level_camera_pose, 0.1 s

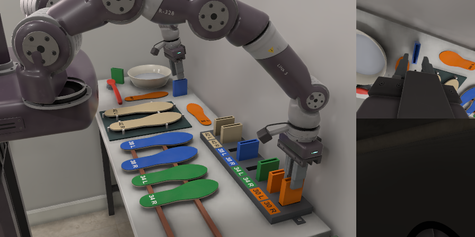R 274 510 672, 1 100 0, 33 0 -94, 15. L 0 500 1378, 16 98 8, 45 0 -89, 38. Base. Camera 598, 0 46 89, 100 0 0
R568627418501600500533500406015 L500625595516598508545500411038 B500500500

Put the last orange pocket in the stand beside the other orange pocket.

R569629418501600500533500406011
